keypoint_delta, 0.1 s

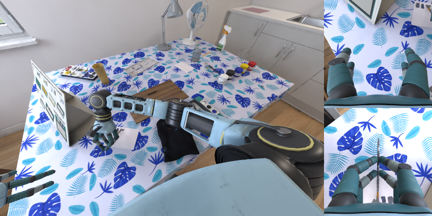R -251 499 170, -7 85 -52, -99 0 14, 0, tips 19 -7 130, 19 9 130, -19 9 131, -19 -8 131. L -454 445 35, -1 86 50, 100 0 2, 112, tips 19 66 131, 19 -66 131, -19 -66 131, -19 66 131. Base. Head -26 52. Camera 566, 0 79 61, 100 0 0

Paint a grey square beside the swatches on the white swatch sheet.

R501496500500499501500499501t500512494i501482491m501483492r501517492 L500500500500500500500500500 B500500500
